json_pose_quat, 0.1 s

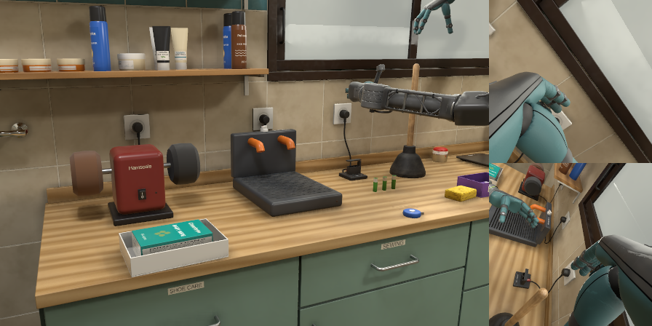R 360 -223 549, 0 0 -100, 98 22 0, 96, tips 15 -12 123, 21 106 124, 4 106 125, -13 107 122. L 591 14 354, -46 -89 -1, -89 46 1, 96, tips 15 12 123, 21 -106 124, 4 -106 125, -12 -107 121. Base. Camera 675 1556 450, 22 -95 -23, -97 -22 -1
{"right": {"position": [0.360, -0.223, 0.549], "rotation": [0.000, -0.626, -0.780, 0.001], "gripper": 0.096, "thumb": [0.015, -0.012, 0.123], "index": [0.021, 0.106, 0.124], "middle": [0.004, 0.106, 0.125], "ring": [-0.013, 0.107, 0.122]}, "left": {"position": [0.591, 0.014, 0.354], "rotation": [0.602, 0.370, -0.607, 0.363], "gripper": 0.096, "thumb": [0.015, 0.012, 0.123], "index": [0.021, -0.106, 0.124], "middle": [0.004, -0.106, 0.125], "ring": [-0.012, -0.107, 0.121]}, "base": [0.000, 0.000, 0.000]}

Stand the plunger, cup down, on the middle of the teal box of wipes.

{"right": {"position": [0.360, -0.222, 0.549], "rotation": [0.000, -0.626, -0.780, 0.002]}, "left": {"rotation": [0.602, 0.371, -0.607, 0.362], "ring": [-0.013, -0.107, 0.121]}, "base": [-0.036, -0.027, -0.026]}
